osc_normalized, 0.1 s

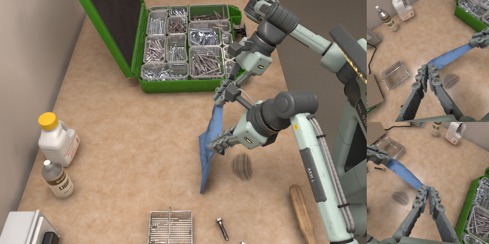R 505 -47 1038, 54 20 -81, 34 -94 -1, 6. L 522 106 1038, 52 -26 -82, -45 -89 1, 3. Camera 568 570 1669, 4 -65 -76, -100 -1 -5

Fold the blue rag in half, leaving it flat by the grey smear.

[-0.109, 0.006, 0.037, -0.014, 0.018, 0.018, 0.87, -0.125, 0.005, 0.036, 0.014, 0.025, 0.025, 1.00]
